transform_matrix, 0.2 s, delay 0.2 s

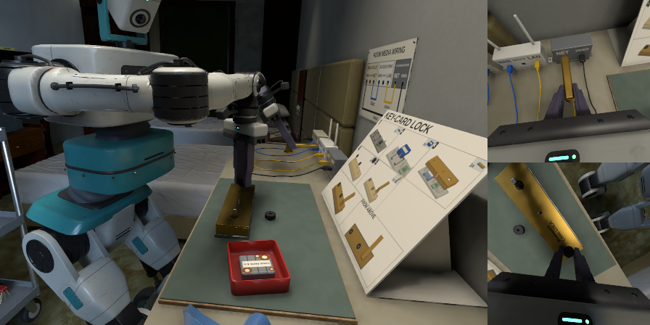R 361 90 59, 0 0 -100, -87 49 0, 25. L 435 401 104, 55 14 -82, 26 -97 0, 21. Base. Camera 609 -606 344, -32 90 -30, 94 35 4
right matrix: -0.487 -0.874 0.002 0.361 -0.874 0.487 0.002 0.090 -0.003 -0.001 -1.000 0.059; gripper: 0.025
left matrix: 0.794 0.258 0.550 0.435 0.214 -0.966 0.145 0.401 0.569 0.003 -0.823 0.104; gripper: 0.021
base: 0.000 0.000 0.000

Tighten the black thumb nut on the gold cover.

right matrix: -0.488 -0.873 0.000 0.360 -0.873 0.488 0.003 0.089 -0.003 0.001 -1.000 0.059; gripper: 0.015
left matrix: 0.793 0.258 0.551 0.435 0.214 -0.966 0.145 0.401 0.570 0.002 -0.822 0.104; gripper: 0.012
